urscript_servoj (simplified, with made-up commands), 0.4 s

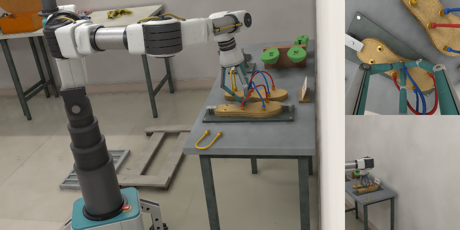R joints 97 45 -101 90 -96 77 -114, 603 -199 854, 15 -4 -99, 93 -33 16, 6, tips 0 -5 197, 9 7 199, -9 7 198. Torso joints 309. Base. Camera 232 -1623 1511, 7 91 -42, 98 -15 -16
servoj([1.6926, 0.7895, -1.7664, 1.5766, -1.6770, 1.3396, -1.9926])
rq_move(247)
set_thumb([0.000, -0.005, 0.197])
set_index([0.009, 0.007, 0.199])
set_middle([-0.009, 0.007, 0.198])
set_torso([0.309])
set_base([0.000, 0.000, 0.0000])

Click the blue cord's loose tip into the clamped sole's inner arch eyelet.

servoj([1.6751, 0.7892, -1.7753, 1.5754, -1.6824, 1.3287, -1.9919])
rq_move(230)
set_thumb([0.000, 0.011, 0.191])
set_index([-0.015, -0.008, 0.188])
set_middle([0.015, -0.009, 0.187])
